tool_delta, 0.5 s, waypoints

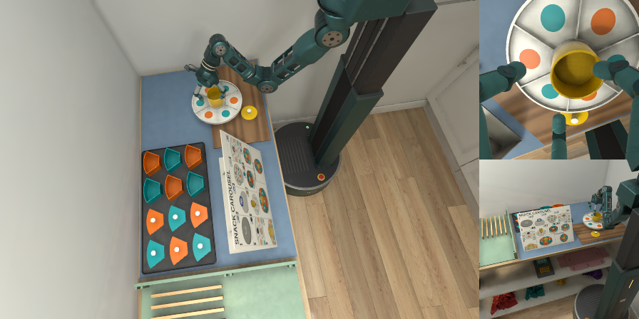R -189 973 709, -3 100 1, 81 2 59, 84, tips 0 -50 152, 44 25 152, -44 25 152. Base. Camera 1117, -6 93 37, 100 6 0

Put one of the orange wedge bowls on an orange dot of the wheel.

R435396519510510462457t500523500i480489500m519489500 B500500500
